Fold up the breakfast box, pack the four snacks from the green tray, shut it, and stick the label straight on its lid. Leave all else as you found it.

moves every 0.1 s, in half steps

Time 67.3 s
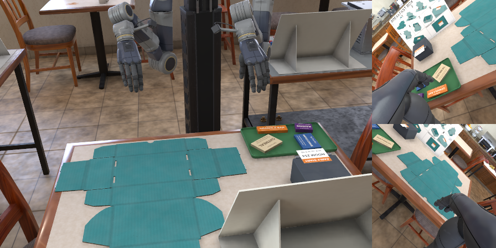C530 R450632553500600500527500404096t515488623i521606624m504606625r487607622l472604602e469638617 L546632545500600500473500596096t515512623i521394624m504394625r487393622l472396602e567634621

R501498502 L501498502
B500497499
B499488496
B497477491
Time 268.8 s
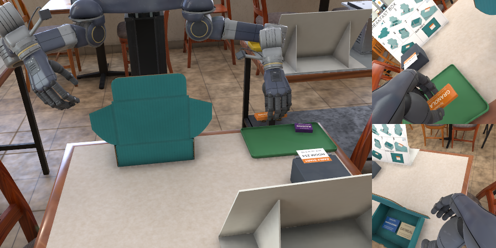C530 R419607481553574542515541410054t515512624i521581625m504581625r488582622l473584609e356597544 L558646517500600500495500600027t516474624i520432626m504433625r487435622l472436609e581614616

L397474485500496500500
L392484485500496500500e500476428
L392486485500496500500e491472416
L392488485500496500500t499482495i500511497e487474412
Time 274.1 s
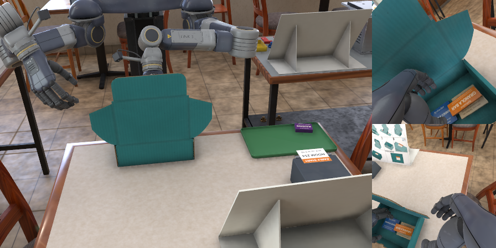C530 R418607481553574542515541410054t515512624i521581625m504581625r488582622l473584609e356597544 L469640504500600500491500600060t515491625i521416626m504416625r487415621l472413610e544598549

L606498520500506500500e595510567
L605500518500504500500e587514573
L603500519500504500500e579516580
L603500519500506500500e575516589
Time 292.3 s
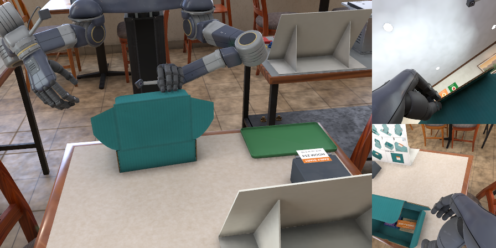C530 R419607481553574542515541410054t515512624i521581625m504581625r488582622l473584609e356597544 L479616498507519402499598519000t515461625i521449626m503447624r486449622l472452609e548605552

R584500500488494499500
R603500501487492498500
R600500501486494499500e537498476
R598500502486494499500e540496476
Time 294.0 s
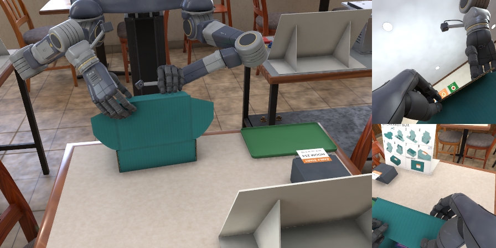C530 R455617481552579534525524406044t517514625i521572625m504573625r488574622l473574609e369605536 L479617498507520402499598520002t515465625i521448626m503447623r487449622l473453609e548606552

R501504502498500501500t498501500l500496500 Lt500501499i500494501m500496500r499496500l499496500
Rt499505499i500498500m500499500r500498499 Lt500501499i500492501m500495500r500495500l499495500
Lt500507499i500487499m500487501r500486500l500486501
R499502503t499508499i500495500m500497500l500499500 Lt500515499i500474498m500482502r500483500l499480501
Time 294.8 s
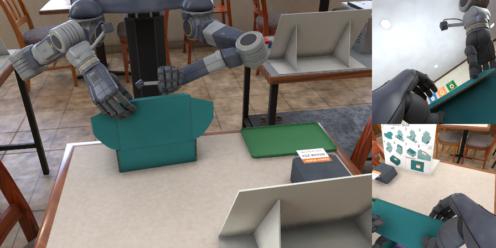C530 R455618481551579533525524406038t517517624i521568626m504571625r488572622l473570609e369605536 L479618497506522403498598522038t515480624i521426625m503428625r487428622l472427609e549606552

L499500507t500499500l501499500
R499504503496500500500 L495506528e501522502
R499508503492500498500r500499500 L489512551503500501500
R499512503490500499500 L485516551514500501500
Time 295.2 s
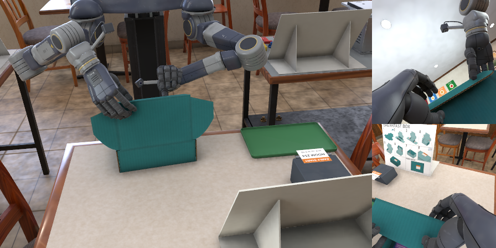C530 R455618481552580531525521405036t517518624i521568625m504570625r488572622l473570609e368606537 L478619503506523403498597523036t515479624i521428625m504428625r487428622l473425609e548610552

R498514501490500499500i499498499 L481518537526500502500
R499512498490500499500r500499500e489512508 L482520521533500503500
R499510498490500499500t498504499m500499499e487510509 L482518509535500502500
R500512500490500499500e487514509 L485518506535500502500
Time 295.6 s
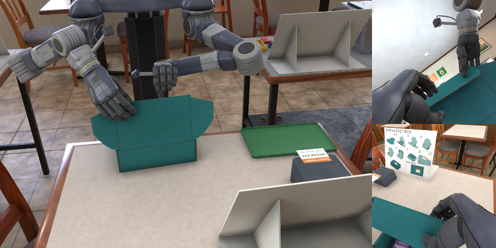C530 R455620481553581525525513404033t517520624i521567625m504569625r488571622l473570609e365608538 L474624509506545411497590544036t515479624i521428625m504428625r487428622l473426609e546613551

R500512500490500499500 L486520508535500502500
R499508498490500499500t497502500r500499500 L485518506536500503500
Rt498502500 L485518506536500503500e488510495
R498506501 L485518506533500503500e490510494
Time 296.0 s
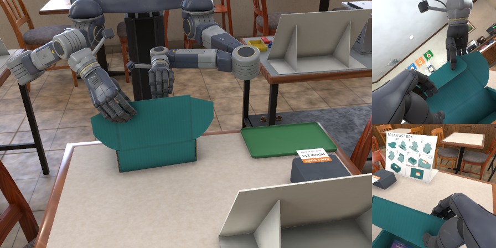C530 R456621480554581520526507404030t517522624i520566625m504569624r488570621l473570609e364610540 L470630510505567426495574567036t515479624i521428625m504428625r487428622l473426609e543617551

R498504501498502501500 L487518505533500503500e486510496
L487520505536500503500e486512496
L487520505536500503500e484512495
L485520506535500502500
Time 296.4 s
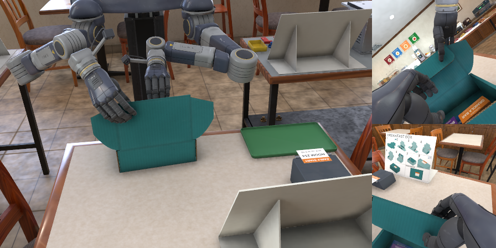C530 R455621480555582519525506403030t518523623i520566625m504569624r488569621l473570609e363611540 L467635512503584446494554584036t515479624i521428625m504428625r487428622l473426609e540619549

L484520504535500502500
L486520503536500503500
L486520503536500503500
L487520505533500503500e481504494
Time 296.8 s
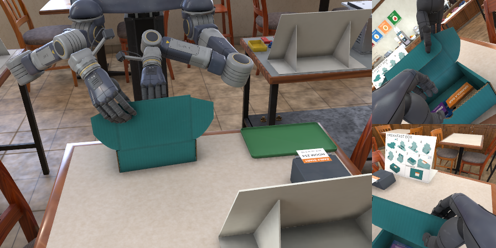C530 R456621480555582519525506403030t518523624i520566625m504569624r488569621l473570609e363611540 L464640513501596471493529596036t515479624i521428625m504428625r487428622l473426609e536622548

L487522505533500503500e484502495
L486522503535500502500
L486520503533500503500
Rt498504500i500498500m500498501 L492512502520500503500
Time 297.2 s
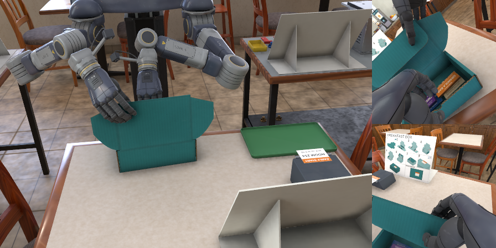C530 R455621480555582519525506403030t518523624i520566625m504569624r488569621l473570609e363610540 L460645515500600497493503600036t515479624i521428625m504428625r487428622l473426609e531623547

hold
L501500502500500500500
hold
Rt498502500 L501502502t500496500i500505500m500504500r500505500l500504500
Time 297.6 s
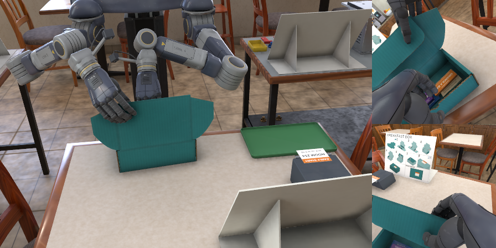C530 R455621480555582519525506403028t518524624i521566625m504567625r488569621l473570609e363610540 L460646515500600500493500600036t515479624i521428625m504428625r487428622l473426609e531624547

R499502503505500502500t499501500i500499500 L501516502t500495500m500505500r500506500l500505500
R499498507511500503500t500499500i500501500m500501500r500501500l500501500 L502532504i500505500m500505500r500506500
R499496507511502503500t500498500i500502500m500503500r500503500l500503500 L502540504500502500500t500496500i500506500m500505500r500506500l500505500
R500494504511500503500t500497500i500504500m500504500r500504500l500504500 L502538504t500496500i500505500m500505500r500506500l500505500
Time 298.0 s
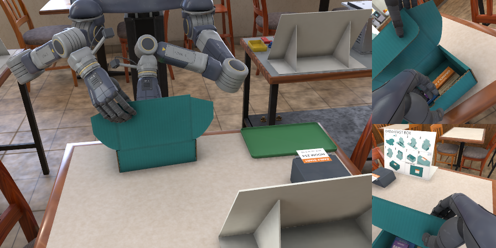C530 R455621481554581524524513404031t518522624i521567625m504569626r488570621l473571609e364609539 L460652516500600500493500600026t515474624i521434626m504433625r487434622l473431609e532628549

R500492504511500503500t500496500i500504500m500504500r500505500l500505500 L502522504t500496500i500506500m500505500r500506500l500505500
R497488504510500501500t498487500i500514500m500513500r500512500l500513500 Lt500496500i500506500m500505500r500506500l500505500
R482464501t497485500i500513500 Lt500496500i500506500m500505500r500506500l500505500
R463442495t495486500 Lt500496500i500506500m500505500r500506500l500505500
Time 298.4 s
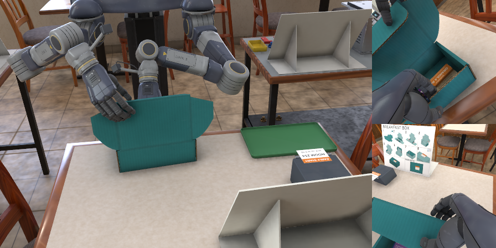C530 R454619482553580530524519405048t518514624i521576625m504577626r488579622l473581609e366606538 L460655516500600500494500600016t515470624i521440626m504439625r487441622l473436609e533629550

R438446486t495491499e483468507 L499498503t500496500i500506500m500505500r500506499l500505500
R421464479t498499500e474480514 Lt500496500i500501499m500505500r500505499l500505500e501494497
R410482476t500504500i500501500e473496517 Lt500495500m500505500l500505500
R407494475t501507501e476504515 Lt500495500m500505500r500502500l500505500
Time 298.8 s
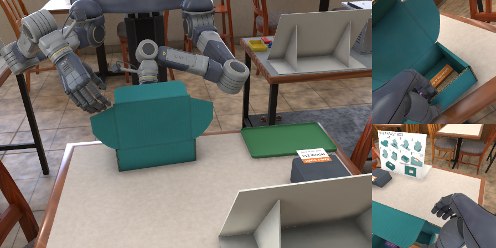C530 R437609477553580529524519405063t514505624i521583625m504583625r488584621l473586609e361601541 L460655516500600500494500600005t515465624i521444625m504445626r487448621l473443609e533629549

R409506470495504496500e472514520 L501504502t500495500m500504500
R418514467492508489500 L501506502t500495500m500501499
R441522466488512482500 L500510500t500499500m500501499r500502500l500503500
R464532467483516477500 L502512499t501486495i500507498m500505498
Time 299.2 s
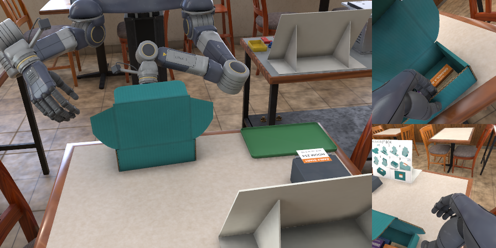C530 R420612469560577522520512403058t515510625i521583625m504583625r488584621l473586609e354608546 L460656516500600500494500600001t515462625i521443625m504447625r487449622l473447609e533629550

R484536470482518475500 Lt503472486i499514494m500509496
R493536474482518475500 Lt505463479i499518492m501511495r501505498
R496536475481518474500 Lm501511494r501506497
R496536475481518474500 Li500517492m501513493
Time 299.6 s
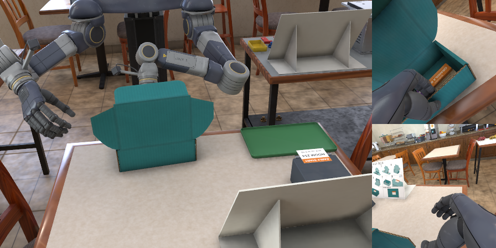C530 R418619462576565503508496400058t515510625i521583625m504583625r488584621l473586609e352624552 L460657515500600500494500600000t516458624i520446624m505448626r487450622l473449609e533630550

R496536475481518474500e509570529
R498536476482518475500 Lr502506497
R498536476482518475500 Lt504466481
R498534476482516475500
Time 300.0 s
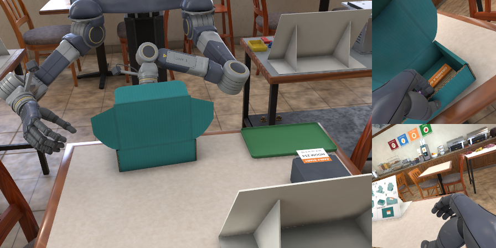C530 R417627455586548484492482402058t515510625i521583625m504583625r488584621l473586609e356639558 L460657515500600500494500600000t516458624i518446624m505448625r488450621l473449609e533630550

R500522487490510485500
hold
R501498502
hold
R506498503
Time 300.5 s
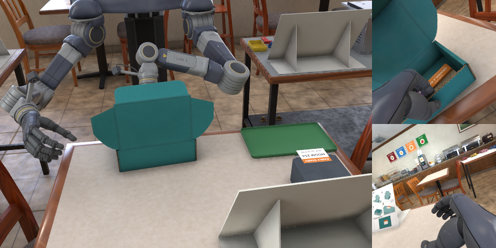C530 R416629453588542478486478403058t515510625i521583625m504583625r488584621l473586609e359645560 L460657515500600500494500600000t516459624i518446624m505448625r488450621l473449609e533630550

R527498513
R549500524503500501500
R554500532505500502500e496502505
R547500541e494504510
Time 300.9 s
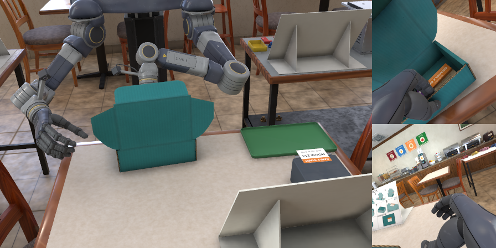C530 R425630457588543479486480403058t515510625i521583625m504583625r488584621l473586609e358645561 L460657515500600500494500600000t516459624i518446624m505448625r488450621l473449609e533630550

R529500555496496500500e496520530
R515502567490490499500e498534542
R513502566491482500500e501530536 Lt503466481r501505497
R520504558496476502500e501516520
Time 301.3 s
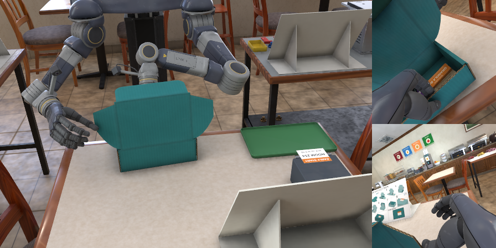C530 R429630470589542483493476403056t514513625i521583625m504583625r488584621l473586609e358651569 L460657515500600500494500600000t516459624i518446624m505448625r488450621l473449609e533630550

R525506541505472504500t502497500e498494496
R528508530513468507500e496478475
R527506522515468508500t502495500e498468462
R527506517515468508500e501464456
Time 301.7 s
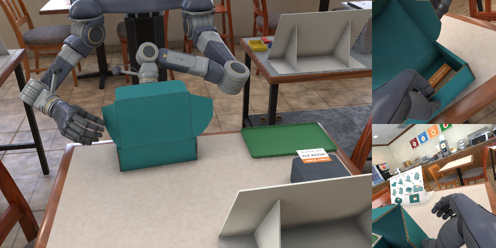C530 R434632478589546506516483403055t515513625i521583625m504583625r488584621l473586609e357648565 L460657515500600500494500600000t516459624i518446624m505448625r488450621l473449609e533630550

R528504514518470508500t501494499
R530504513518470508500t501494499
R531504511516470509500
R532504508516470509500
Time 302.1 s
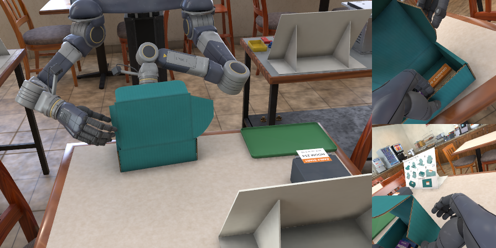C530 R439633481582548530536495407059t515509624i521583625m504583625r488584621l473586609e359639555 L460657515500600500494500600000t516458624i518446624m505448625r488450621l473449609e533630550

R531500506517470507500
R530496504517470507500t501499501
R529494503515470508500t501500501
R529494503513472507500t502502501 Lt502466481i502517492r500504498
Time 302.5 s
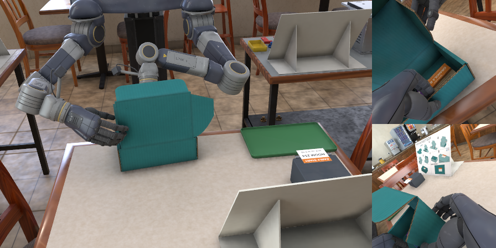C530 R446633482568547556559511420063t514506624i521584625m504584625r488584621l473586609e367630543 L460657515500600500494500600000t516459624i518446624m505448625r488451621l473449609e533630550

R519496506507482505500r500498500l500498500
R508498507t501508500i500496500m500498500r500497500l500494500
R503500505t501509500i500495500m500497500r500499500l500495500 Li502518491r500502499
hold
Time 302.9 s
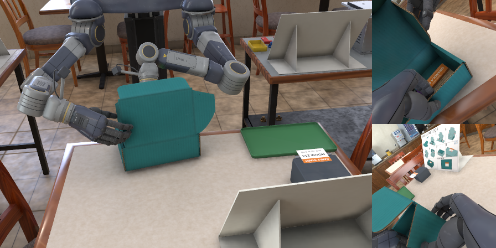C530 R447633483562546563565514425061t514508624i521583625m504585625r488584621l473581609e371627540 L461657516500600500494500600000t516459624i518446624m505449625r488452620l473449609e533630550

R505502504501498502500t501509500r500499500
R515500503500492500500t501510500m501496500 Li498514494
R526500502500486500500t501511499i500495500r500498500 Lt500465480i497512495m499511494r500501500
R525498505499492498500t501512499i500494500
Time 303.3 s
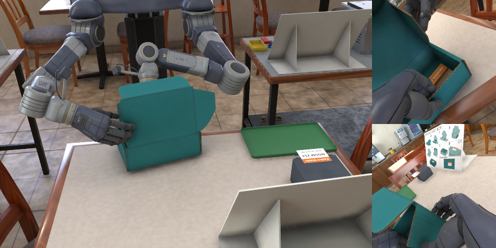C530 R449632482560546565568514428060t514509625i521583625m504584625r488584621l473580609e375624537 L461657516500600500493500600000t518459624i523446624m506450625r488453620l473449609e533630550

R517498507496504497500t502513499m500495499 Lt499466481i498515493m500509495r501501500
R508500507495512498500t502514499i500493500e480514513 Li498516492m503506497
R507498508495512498500t502516499i500492500m500493500r500497500l500498500
R507498505495512496500t501517498i500491499
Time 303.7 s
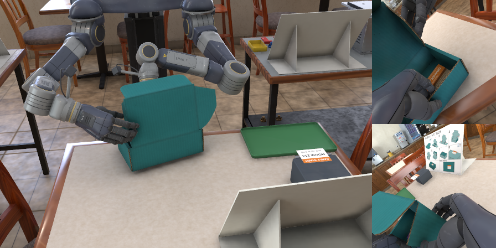C530 R452632482563548561565510425057t515510624i521581625m504584625r488584621l473580609e372627539 L461657516500600500493500600000t517458624i520445624m504450625r489454620l473449609e533630550

R507498505494514494500t500518498m500493499r500496500 Li499518492m501509495
R505498504494514497500t499520498i500490499m500492499l500498500
R505496504494514497500t501518497i500489499m500491499l500496500 Lt498467481i500520491
R504496503494514497500t502514497i500488499m501491499r500497500l500494500 Li503521490
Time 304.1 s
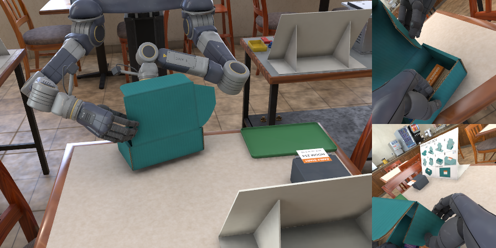C530 R453631482569548554558506419038t514524623i521575625m504579625r488581621l473578609e369631543 L460657516500600500494500600000t517458624i517445624m504450625r489454620l473449609e533630550

R504496503494514497500i500489499m501491499l500494500
R504498503494514497500t501509498i500490498m500492499l500494500 Li498516493
R504498503494514497500t501508498i500491498m500492499r500498500l500495500 Lt497467481i499518492
R504496503494514497500t501510498i500491498m500493499r500497500l500496500
